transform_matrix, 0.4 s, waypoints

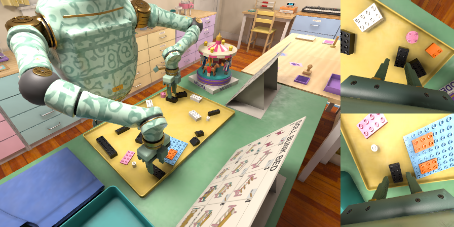R 563 -134 45, -1 1 -100, -7 100 1, 47. L 294 236 60, 0 -1 -100, -25 97 -1, 43. Base. Camera 883 -386 598, -55 56 -62, 72 69 -1
right matrix: -0.998 -0.070 -0.008 0.563 -0.070 0.998 0.007 -0.134 0.007 0.007 -1.000 0.045; gripper: 0.047
left matrix: -0.968 -0.249 0.001 0.294 -0.249 0.968 -0.005 0.236 0.000 -0.006 -1.000 0.060; gripper: 0.043
base: 0.000 0.000 0.000

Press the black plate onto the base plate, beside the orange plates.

right matrix: -0.998 -0.070 -0.008 0.564 -0.070 0.998 0.006 -0.135 0.007 0.007 -1.000 0.045
left matrix: -0.968 -0.250 -0.003 0.286 -0.250 0.968 -0.001 0.249 0.003 0.000 -1.000 0.048
